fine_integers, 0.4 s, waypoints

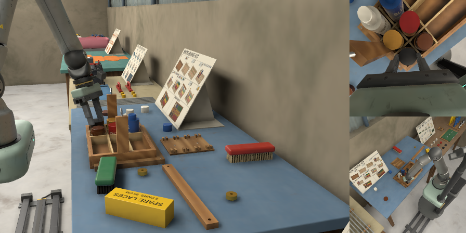R 344 191 70, 23 -18 -96, -61 -79 0, 47. Base. Camera 286 -1065 441, 26 92 -28, 96 -27 0
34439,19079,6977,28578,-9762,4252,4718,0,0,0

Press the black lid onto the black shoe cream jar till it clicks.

34325,19154,6058,28582,-9770,4257,3716,-1,0,0
